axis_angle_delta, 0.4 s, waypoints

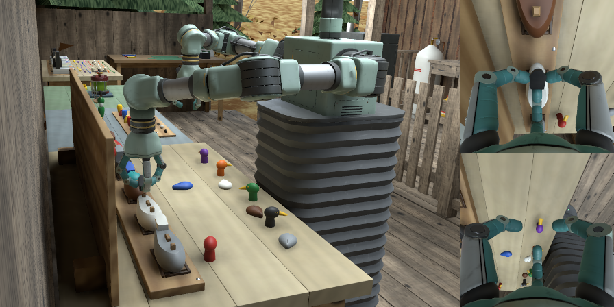R 340 -374 184, 0 1 -100, -95 32 1, 54, tips 0 -34 135, 30 17 136, -30 18 137. L 611 133 85, -1 -4 -100, -87 -49 3, 25, tips 0 22 132, 18 -10 132, -16 -10 132. Base. Camera 830 1241 507, -36 -89 -28, -93 36 4

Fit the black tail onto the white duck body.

right position: 0.0 0.0 0.0; gripper: 5.4; thumb: 0.0 0.0 0.0; index: 0.0 0.1 0.0; middle: 0.0 0.0 0.0
left position: 0.0 0.0 -0.8; rotation: 0.71 -0.10 0.69 3.6; gripper: 2.2; thumb: 0.0 -0.1 0.0; index: -0.2 0.1 -0.1; middle: 0.1 0.0 0.0
base: -0.1 0.0 0.0
